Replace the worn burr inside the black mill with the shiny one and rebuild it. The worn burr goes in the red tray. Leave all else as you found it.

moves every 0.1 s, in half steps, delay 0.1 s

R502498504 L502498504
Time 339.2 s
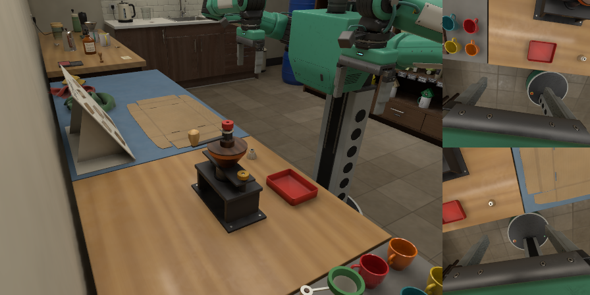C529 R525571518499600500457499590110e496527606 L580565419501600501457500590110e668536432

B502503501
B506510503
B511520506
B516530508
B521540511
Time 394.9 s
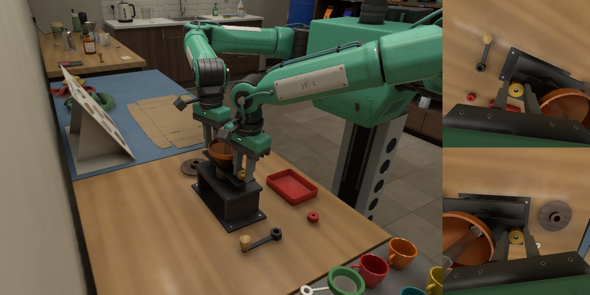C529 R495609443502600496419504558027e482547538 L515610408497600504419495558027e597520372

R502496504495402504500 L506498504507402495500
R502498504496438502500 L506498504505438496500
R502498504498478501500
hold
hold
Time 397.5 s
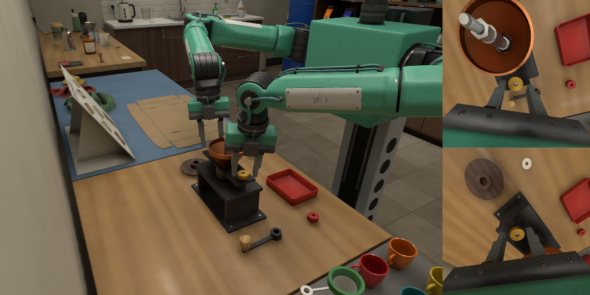C529 R495606444507599487598490481040e482540544 L516607407493599513598509481040e604538362

R502498499508608488500 L503498501491606515500e496514500
R504502498508606488500 L501500502490606513500
R504502498510606487500 L498502505490608513500e492518501
R504508498510606487500 L500508504492606512500
R504512498508604488500e504488488 L502512504492602512500e493516503
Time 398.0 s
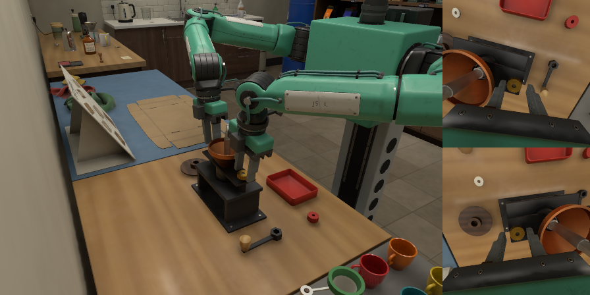C529 R495607443507599488535487407040e483536542 L516607408493599512534513407040e603543362

R504512498505576491500 L501512502495576509500
R504506500505546496460 L499506503496546506460
R503500501501520497500 L499502503499520503500
R503498501500506500500 L501500497498506501500
L500500496
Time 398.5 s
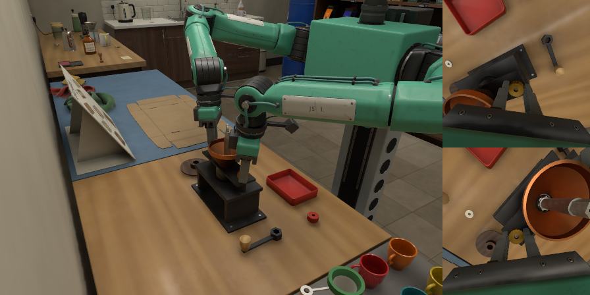C529 R495609443506599488485489402028e483535540 L516610409494599512484511402027e603544362

R502498504500492500500 L500500496499490498500
R503498501498452505500 L501500497500450494500
R502498499498410512500 L500500500500408489500e489484509
R502498499497388514500 L500500500501388487500
R502498499497384514500e498510490 L499500498502384488500e487482512
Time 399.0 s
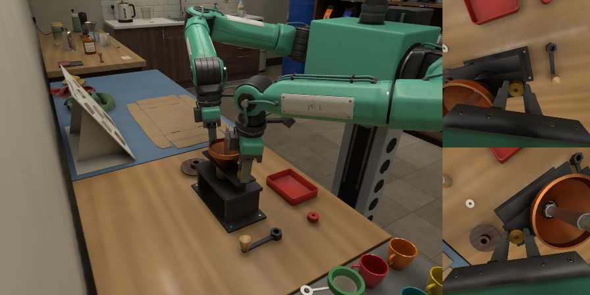C529 R495609443506600492529491405028e483537539 L516610409495600508529509405027e601542363

R502498499496384512500 L501500497502384488500
R502498499497386510500 L501500497501384491500e489484509
R502498499497386508500 L501500497501382493500
R502498499494386507500 L501500497502384495500e494486507
R502498499493386505500 L501500497504384494500
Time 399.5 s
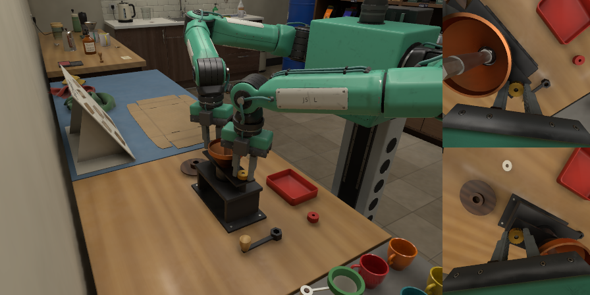C529 R495609443503600495598497481027e483540538 L515610409497600505598504480027e599537365

R502498499495386504500e499512498 L502500499504384494500e492484507
R502498499496386506500 L502500499504384494500
R504498498494388507500 L504498498503384492500e492488507
R504498498494388507500 L504498498505386491500e494488507
R504498498492386507500 L504498498506384493500e493482509
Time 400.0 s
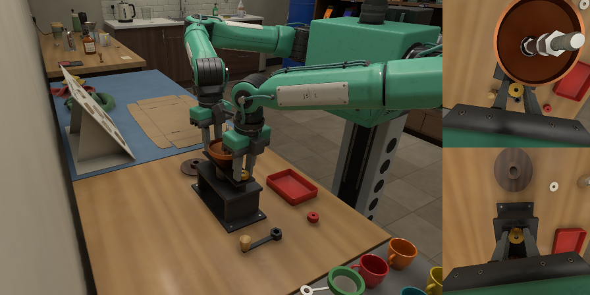C529 R495609443504600496564500577027e482543537 L515610409496600504565499576027e599532366

R504498498492386507500 L504498498506384493500
R502498499492388507500 L504498498506386493500e493484509
R503498501491386506500 L504498500508384493500
R503498501491386506500e499510503 L504498500508384493500e493484509
R503498501493386505500 L504498500509384494500
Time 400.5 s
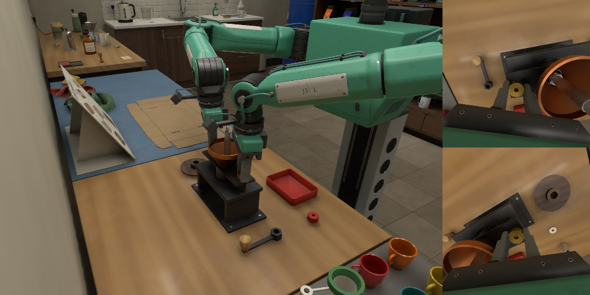C529 R495609443503600497463504593027e482545538 L515610408497600504464495593027e598526369

R503498501493388505500 L504498500507384495500e496482510
R503498501493386505500 L503498501507384495500
R503498501493394505500 L503498501505392496500e494482511
R503498501494432502500 L503498501503432497500
L503498501502476499500
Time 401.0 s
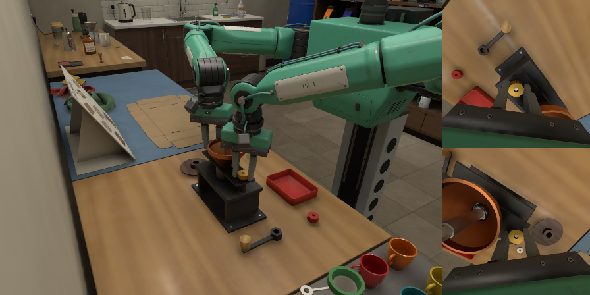C529 R495609442502600496402503519027e482548538 L515610408497600504402496519027e597521372

hold
R503498501500500500500
hold
R501498502500500500510 L503498501500500500510
R501498502500500500506 L503498501500500500506
R503498501
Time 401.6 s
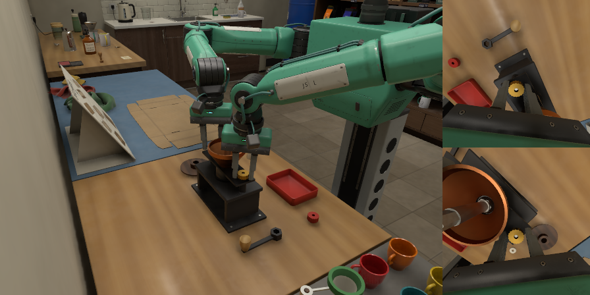C529 R495609443502600495401503515033e482548538 L515610408497600504401497515034e597521372

hold
R503498501499502498500 L501496502503502501500
R501490502496514495500 L502490499506514504500
R499482503493532494500 L504484498507530506500
R500484504494562491500e499494518 L506484498504562509500e517518482
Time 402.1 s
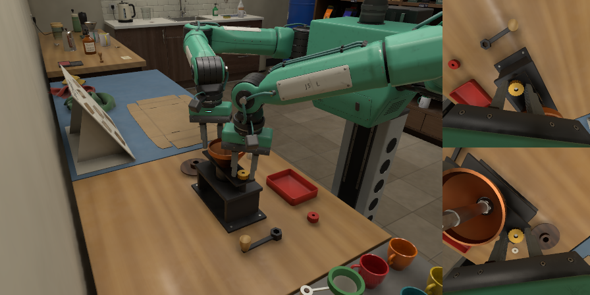C529 R495607443505600492404507526033e481548540 L516608408496600508404494526033e600522370

R501490508497590488500e499492518 L505488496501592513500e514526481
R500494506503604486500e500494511 L505494496497604514500e510530483
R499496503505606485507 L504498498495606515507
R501498502507608486500 L502498499494608513500e502532488
R501498502507606486500 L501498502492606512500
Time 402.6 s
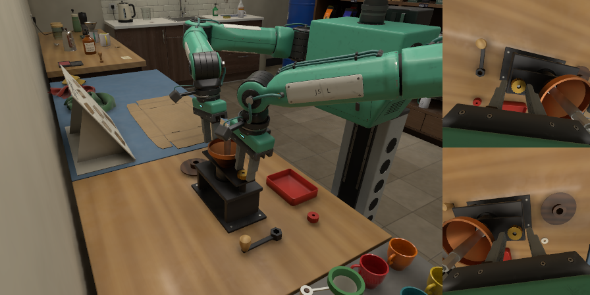C529 R495606444507599488465513593040e481545543 L516607407493599512465486593040e603529365

R501498502507606486500 L501498502492606512500e496524495
R502498504507606486500 L503500501492606512500
R503498501508606488500 L501498502493606514500e497518497
R503498501508606488500 L503498501493606514500
R503498501507606486500e502486495 L503496501493606514500
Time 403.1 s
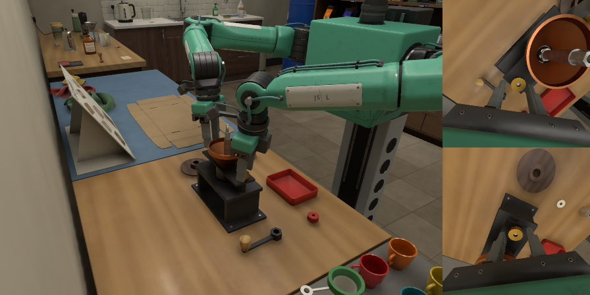C529 R495606444507599488561506579040e481543543 L516606407493599513561494579040e604534363

R503498501507608486500 L503500501493608514500
R503498501507608486500 L501498502491606515500e494514500
R503500501507606486500 L501498502490606513500
R501498502509606485500 L501498502490608513500
R501498502509606485500e503484492 L503500501492606512500e497516499
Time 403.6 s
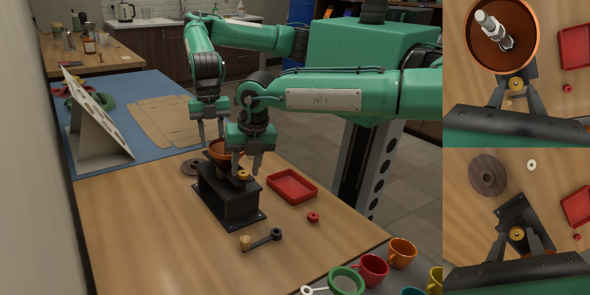C529 R495606444507599488599491490040e482540543 L516606407494599512599508490040e604539362

R503498501508606488500 L502498499493606514500
R504498500508606488500 L503498501493606514500
R504500498508606488500 L502500504492606512500e494516500
R503504497510608487500 L498504505492608512500
R504508498510606487500 L498508505492608512500e492518501
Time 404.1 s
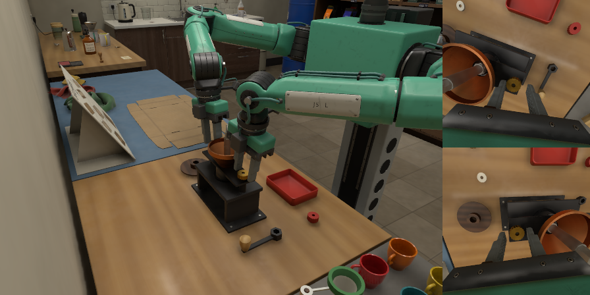C529 R495607443506599488544486411040e483535542 L516607407494599512544514411040e603543362

R504512498508602488500 L502512504492602512500e491514504
R504510498505578491500e504492490 L502510504493576509500
R504506498504546494460 L502508504496544506460
R503500501502520499500 L500500500499520503500
hold
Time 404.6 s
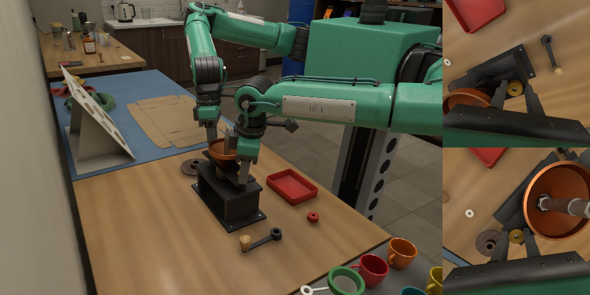C529 R495609443506599488485489402028e484532540 L515609409494599512485511402028e603545362

L500500496
R503500503500492500500 L500500496499490498500
R503500501500452504500 L501500497500452494500
R502500499498408512500 L501500497500410489500
R502500499497390514500 L502500499501388487500e487484510
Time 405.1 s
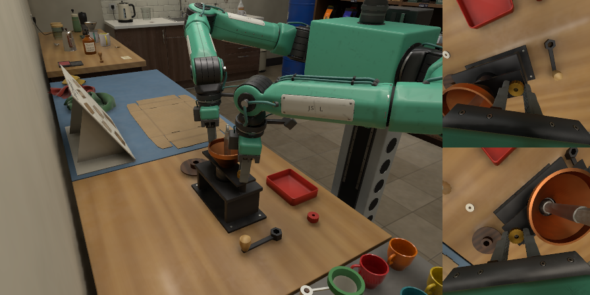C529 R495609443506599491519490402028e483534539 L515609409494599509518510402027e602545363

R502500499497386514500 L502500499501384487500
R502500499496384512500e498512490 L502500499502384488500e487484510
R502500499497384510500 L501500497501386491500
R502500499497386508500 L501500497501386493500e490484508
R504500498496386506500 L502500499501386493500
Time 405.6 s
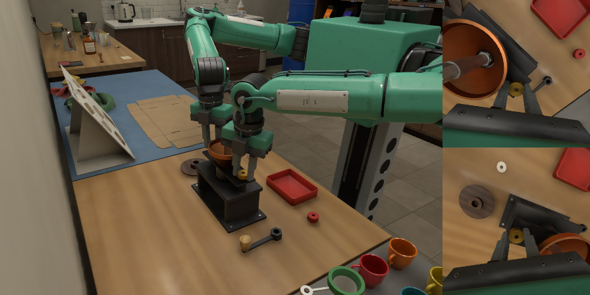C529 R495609443503600495595496470027e483537537 L515609409497600505595504470027e600539365

R504500498493384505500 L502500499504386494500
R504500498493384505500e497516499 L502500499504386494500e495490504
R504500498494386507500 L502500499504386494500
R504500498494386507500 L502500499504386494500e494486507
R504498498494384507500 L502498499506386493500
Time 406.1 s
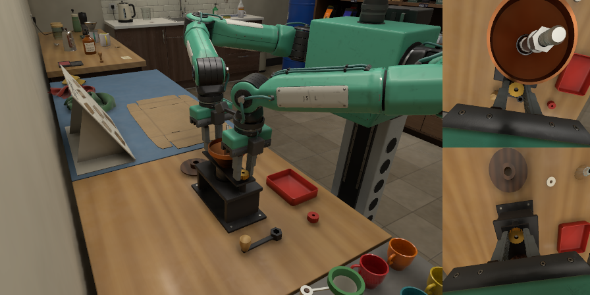C529 R495609443503600496573501569027e482541538 L515609409496600505572500569027e600536365

R504498498494384507500 L502498499506386493500e494488507
R504498498494386507500 L502498499506388493500e491482510
R504498498493384505500 L502498499506386493500
R504498498491384506500e499510503 L502498499506384493500e494486507
R504498498491386506500 L502498499507386495500
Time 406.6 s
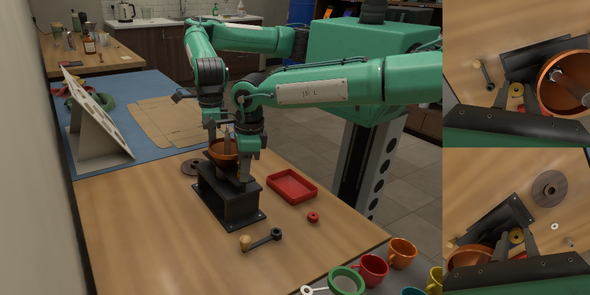C529 R495609443503600497474504597027e482544537 L515609408497600503474496596027e599530367

R502498499491384506500 L502498499507386495500e495484509
R502498499491384506500 L502498499507386495500
R503498501491386506500 L502498499507384495500e497484508
R503498501493396505500 L502498499506394498500
R503498501496434502500 L502498499504434498500
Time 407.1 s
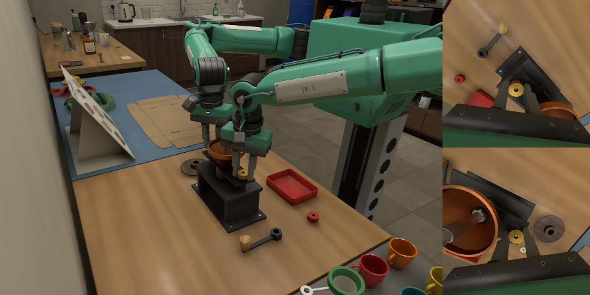C529 R495609443502600495403503525027e482547538 L515609408498600504403497525027e598525370

L502498499502476499500
R503500501500496500500
hold
hold
R503500501500500500510 L502498499501502502510
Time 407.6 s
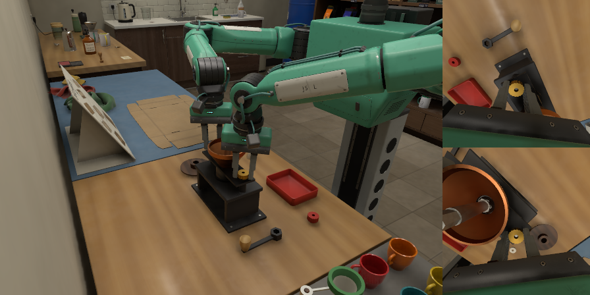C529 R495609443502600495401503514027e482547538 L515609408498600505401497514027e598525370

R503500501500500500506 L502498499501502502506
L501498502500500500500
L502498504
R501496502497502499500 L502496504500502500500
R501488502496514495500e499492509 L503488501504514505500
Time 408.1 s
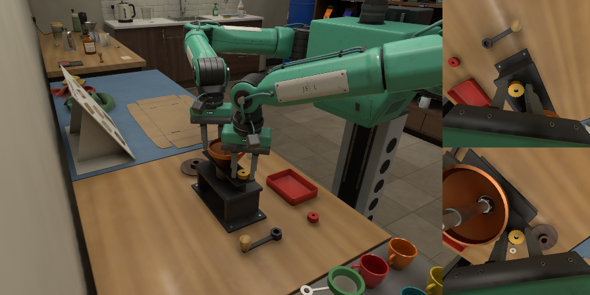C529 R495609442503600495401504515033e481547538 L515609408497600505401497515033e598525370

R502482504493532494500e499492513 L504482498507532508500
R500482504494564491500 L505484496506564510500e517516484
R499488507499592487500 L505490496501592513500e513524484
R498494505503602486500 L503494497496602512500e507528486
R499498503505604485507 L504498498494606513507
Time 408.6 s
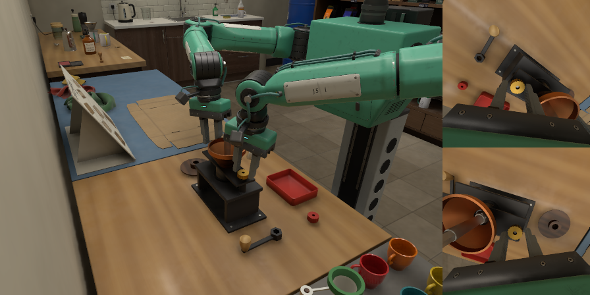C529 R495606443506599489431512571033e481545543 L516606407493599511431487571033e603529365

R501498502506606487500 L502498499494608513500e500524494
R503498501507606486500 L503498501492606512500
R503498503507606486500 L503498503492606512500
R501498502507608486500 L503500501493606514500e500524494
R503498501507606486500 L500500500493606514500
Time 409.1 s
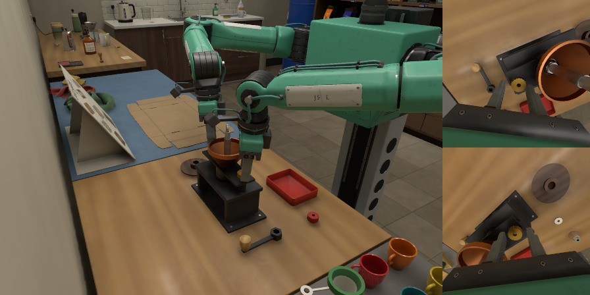C529 R495606444507599488525510596040e481543544 L516606407493599513525489596040e604535363

R503498501508606488500e502486495 L501498502491608515500e494514500
R503498501510606487500 L503498501492606512500
R503498501507608486500 L503496501492606512500
R503498501507606486500e503488497 L503500501493606514500e497518497
R501498502507606486500 L501498502493606514500
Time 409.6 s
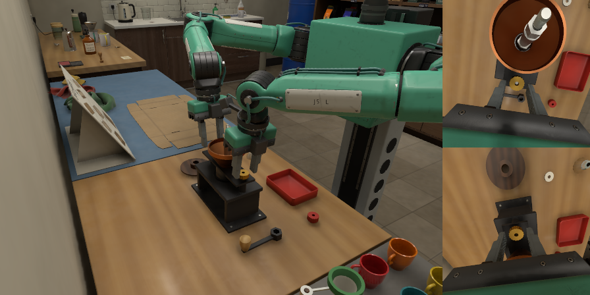C529 R495606444507599488595497530040e482539543 L516606407493599513595503530040e604540362

R501498502508606488500 L503498501493606514500
R503498501507606486500 L503498501493606514500e497516499
R503498501507606486500 L501498502491606515500
R503498501510604487500e505482491 L501498502490604513500e494514500
R504500498510606487500 L502502504492606512500e491510504
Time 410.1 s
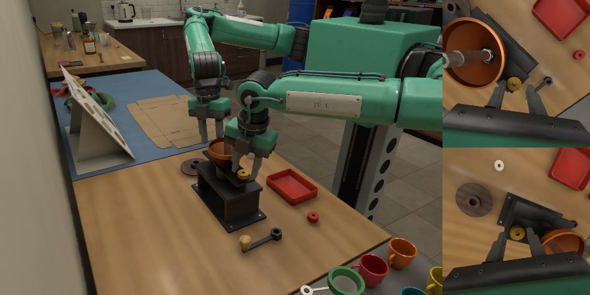C529 R495606444507599488576487436040e483535543 L516606407493599512576513436040e604544361

R505504496508608488500 L500502504492608512500
R504510498508606488500 L500508504492606512500
R502510499508600488500e505486485 L500512504492600512500e492518501
R502510499507576491500 L500512504495576509500e491508504
R506508498504546494460 L499508503496546506460e493508503
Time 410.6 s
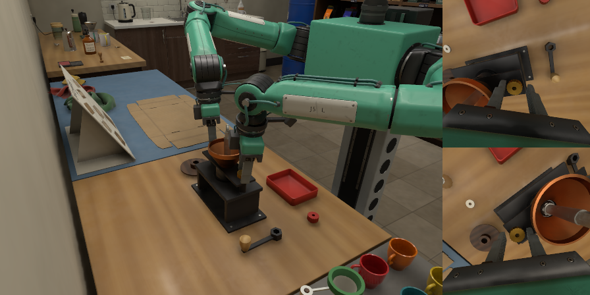C529 R495608443506599488494489401040e484531540 L515609408494599512494511401040e603547362

R504504500501520497500 L500502500497520503500
R503498501500506500500
L500498496500500500500
R501498502501492502500 L501498497500492500500
R503498501500452506500 L501498497500452496500
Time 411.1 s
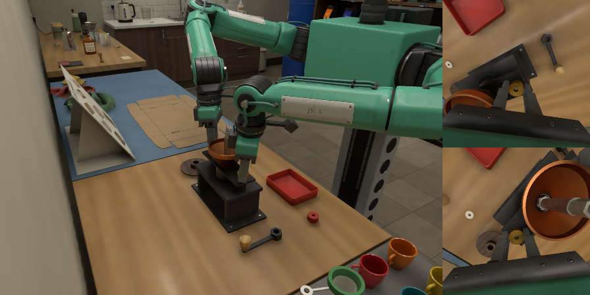C529 R495609443506599489487490401028e484531540 L515609409494599511486510402027e602547362

R502498499498410512500 L502498499502408488500e491490506
R502498499497390514500 L502498499503388486500
R501496497494386513500 L502498499501386487500e485482510
R501496497496384510500 L502498499502384488500
R501496497496386510500e499512492 L502498499501386491500e490486508
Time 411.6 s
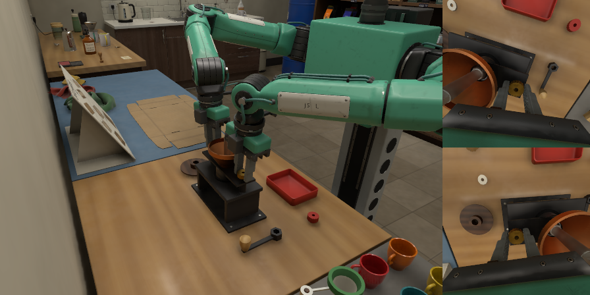C529 R495609443504600495574493433027e484535537 L515609409497600506574507433027e600543364

R501496497495386509500 L502498499501386493500
R503496497494384507500 L502498499502386495500e495490504
R503496497493384505500 L502498499504386494500
R503496497493386505500 L502498499504386494500e495490504
R503496497494384507500 L502498499504386494500
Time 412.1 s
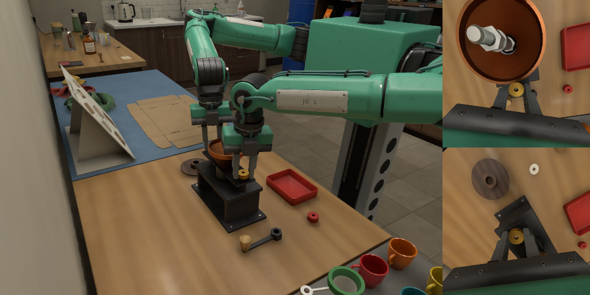C529 R495609443503600496594498533027e483539537 L515609408497600505594501533027e600540364

R503496497492384507500 L502498499504386494500e492486507
R503498497491386506500e498512501 L502498499506386493500
R504498498493386505500 L502498499506386493500
R504498498492384507500 L502496499506386493500e492488507
R504498498492386507500 L502496499506388493500
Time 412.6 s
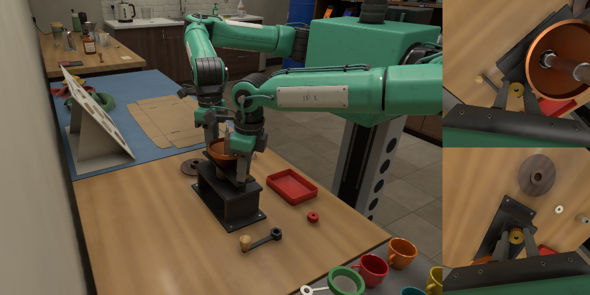C529 R495609443504600497517503599027e482542537 L515609408497600504517497599027e599535366

R504498498492384507500 L500496500506386493500e494486507
R504498498491386506500 L502496499507386495500
R504498500491386506500 L502496499507386495500e498486505
R504498500491384506500 L502496499507386495500
R503498501493386505500e499510503 L502496499507386495500e498488505
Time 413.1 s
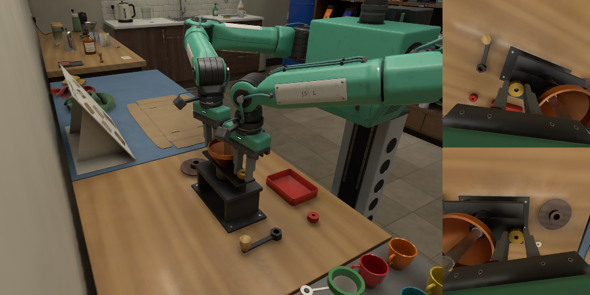C529 R495609442502600496421504561027e482545537 L515609408498600504421496561027e598531367

R503498501495394504500 L502496499506394498500
R503498501496436502500 L502496499502434499500
R503498501498476501500
hold
hold
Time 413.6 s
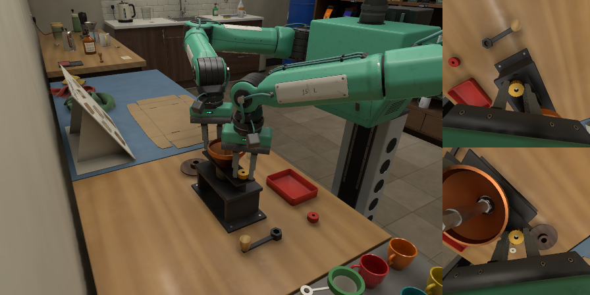C529 R495609442502600496401503514027e482546538 L515609408497600504401497515027e599529368

R503498501500502500510 L502498499500500500510
R503498501500502500506 L502498499500500500506
L503498501
hold
R501496502497502499500 L502496504503504501500
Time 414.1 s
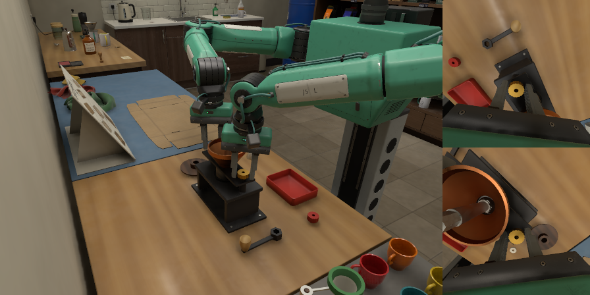C529 R496609442502600496401503515033e482546538 L515609408497600505401497514033e599529368

R501488502494512496500 L503490501504514505500e505502496
R501482502493530492500 L504482498507530506500e513504490
R500484504495562489500 L504482498506562509500e514514488
R499490507499592487500 L505490496501592513500e513530484
R500494506504604488500 L503496497497606514500e508528488
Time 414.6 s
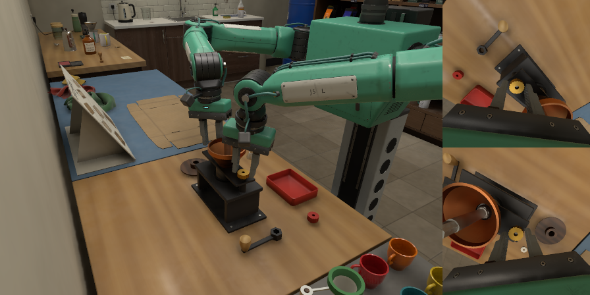C529 R495606443506599489418511556033e481545542 L516606408494599511418489556033e603531365

R502496504506606487507 L503496497495606515507
R501498502506606487500e501492502 L503498501494606513500
R501498502507608486500 L503498501492608512500
R501498502507608486500 L501498502492608512500e497520497
R503498501507606486500 L501498502493606514500
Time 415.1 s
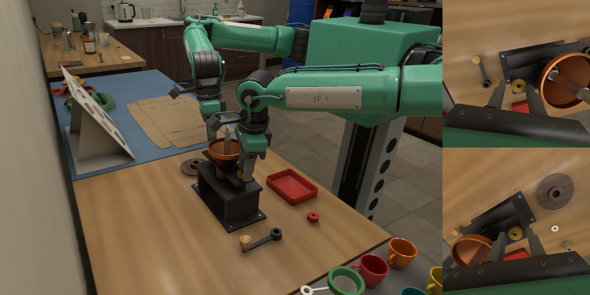C529 R495606443507599488505511599040e481543543 L516606407493599512505488599040e604537363

R503498501507608486500e503488497 L503498501493606514500e497518497
R503500501507608486500 L503498501491608515500
R503498501507606486500 L503498501491608515500e496514500
R503498501507606486500 L503500501492606512500
R501498502510608487500e504484494 L501498502492606512500e494514500
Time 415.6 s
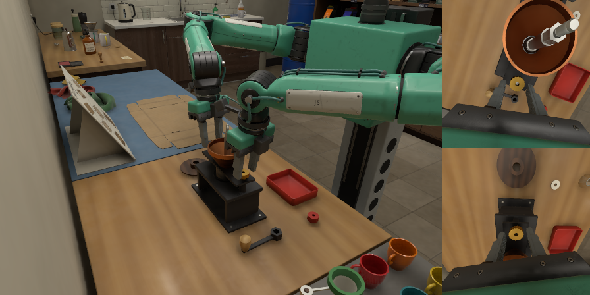C529 R495605443507599487587500549040e482539543 L516606407493599512587500549040e604541362

R501498502509606485500 L501498502492606512500
R503496501507604486500 L501498502493606514500e497516499
R503498501508606488500 L503498501493608514500
R503498501508608488500 L503498501491608515500e494508502
R503500501507606486500e505484491 L503500501493606514500
